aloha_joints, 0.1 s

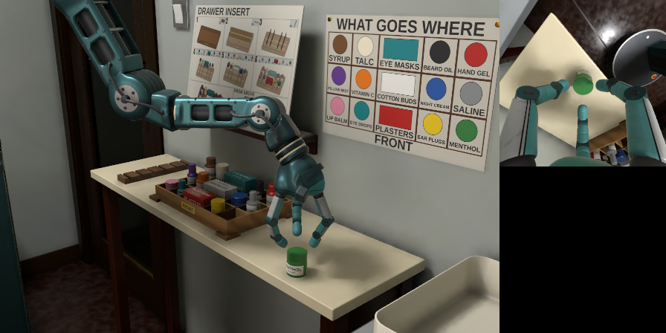R joints 43 22 71 -12 -54 -161, 424 -349 901, 0 0 -100, -53 85 0, 49, tips 0 -33 153, 28 16 152, -28 16 152. Torso joints 826. Base. Camera -54 -1131 1335, 41 86 -31, 90 -44 -1
[0.754, 0.376, 1.235, -0.210, -0.938, -2.815, 0.33, 0.000, -0.033, 0.153, 0.028, 0.016, 0.152, -0.028, 0.016, 0.152, 0.826, 0.000, 0.000, 0.000]

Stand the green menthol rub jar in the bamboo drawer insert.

[0.752, 0.380, 1.173, -0.221, -0.882, -2.797, 0.33, 0.000, -0.033, 0.152, 0.028, 0.016, 0.152, -0.028, 0.016, 0.153, 0.826, 0.000, 0.000, 0.000]
